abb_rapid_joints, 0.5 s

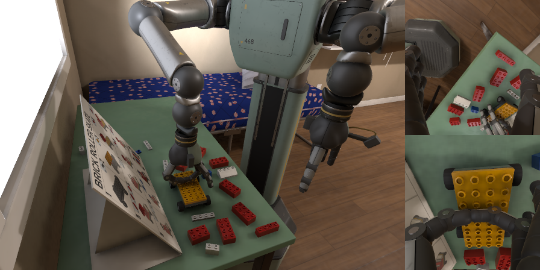R joints 89 7 -113 85 -67 -1 19, 516 -9 38, 4 -1 -100, -85 53 -4, 0, tips 0 -9 124, 23 80 144, 0 4 125, -23 79 144. L joints 118 63 -123 134 -76 4 -23, 377 299 171, 0 0 -100, 100 -1 0, 126, tips 0 76 145, 23 -74 147, 0 -74 147, -23 -74 147. Torso joints 683. Base. Camera 928 355 530, -70 -51 -50, -62 79 5
T_ROB_R: MoveAbsJ [88.8,7.5,-113.0,84.5,-66.8,-1.1,19.2], vmax, fine, tool0;
T_ROB_R: g_MoveTo 0.0;
T_ROB_R: Set_thumb [0.0,-8.8,124.4];
T_ROB_R: Set_index [23.0,79.7,144.3];
T_ROB_R: Set_middle [0.0,3.5,125.5];
T_ROB_R: Set_ring [-23.0,79.3,144.5];
T_ROB_L: MoveAbsJ [118.2,63.3,-123.2,134.0,-76.0,3.9,-22.7], vmax, fine, tool0;
T_ROB_L: g_MoveTo 126.1;
T_ROB_L: Set_thumb [0.0,75.7,144.9];
T_ROB_L: Set_index [23.0,-74.1,146.5];
T_ROB_L: Set_middle [0.0,-74.1,146.5];
T_ROB_L: Set_ring [-23.0,-74.1,146.5];
Set_torso [682.6];
Set_base [0.0,0.0,0.0];

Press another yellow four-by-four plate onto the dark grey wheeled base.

T_ROB_R: MoveAbsJ [89.2,7.8,-112.8,85.6,-67.7,-1.1,19.9], vmax, fine, tool0;
T_ROB_R: Set_thumb [0.0,1.1,122.3];
T_ROB_R: Set_index [23.0,77.8,145.4];
T_ROB_R: Set_middle [0.0,-12.0,119.7];
T_ROB_R: Set_ring [-23.0,77.9,144.7];
T_ROB_L: MoveAbsJ [118.5,63.4,-123.0,134.2,-76.2,4.1,-22.6], vmax, fine, tool0;
Set_torso [681.5];
Set_base [0.0,0.1,0.0];
